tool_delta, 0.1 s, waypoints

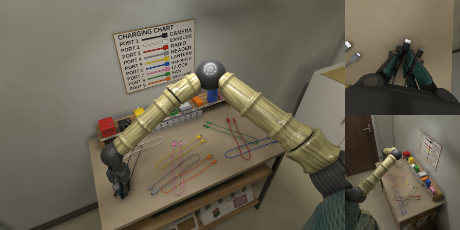R -264 832 479, 0 100 -6, -98 1 18, 15. Base. Camera 852, -4 64 76, 100 5 0

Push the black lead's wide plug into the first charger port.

R487497457499500515485 B500500500
